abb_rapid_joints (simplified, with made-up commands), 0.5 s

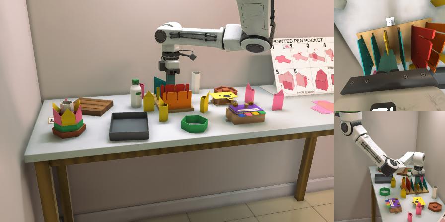R joints -96 -53 83 98 53 -89 -37, 738 -286 58, 0 0 -100, -80 60 0, 2. Torso joints 440. Base. Camera -3 646 443, 58 -72 -38, -77 -63 1
MoveAbsJ [-95.8,-53.1,83.0,98.0,52.7,-89.5,-36.6], v10, fine, tool0;
g_MoveTo 1.7;
Set_torso [440.4];
Set_base [0.0,0.0,0.0];

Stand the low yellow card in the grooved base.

MoveAbsJ [-96.5,-58.4,91.0,108.2,60.0,-100.4,-30.9], v200, fine, tool0;
g_MoveTo 0.4;
